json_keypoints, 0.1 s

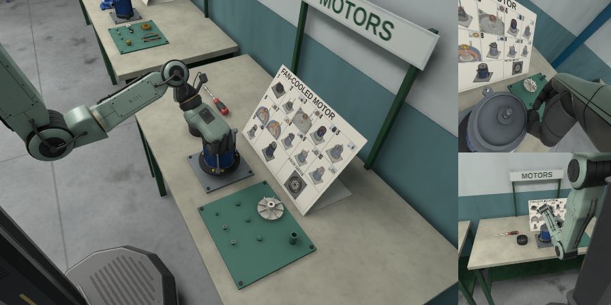R 498 -180 142, 0 0 -100, 14 -99 0, 0, tips 22 44 129, 25 67 131, 8 54 78, -13 51 70. Base. Camera 77 -704 835, 46 51 -72, 74 -67 0
{"arm": {"points": [497.9, -180.7, 261.6, 496.7, -170.5, 141.6, 499.5, -190.3, 141.6], "thumb": [22.2, 43.9, 129.0], "index": [24.8, 66.8, 130.9], "middle": [7.9, 53.7, 78.0], "ring": [-13.4, 51.1, 69.7]}, "base": [0.0, 0.0, 0.000]}

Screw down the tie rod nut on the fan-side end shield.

{"arm": {"points": [499.7, -179.8, 260.6, 501.7, -168.9, 140.6, 497.1, -188.8, 140.5], "thumb": [23.9, 55.0, 123.0], "index": [26.5, 56.9, 125.0], "ring": [-13.4, 50.9, 69.7]}}
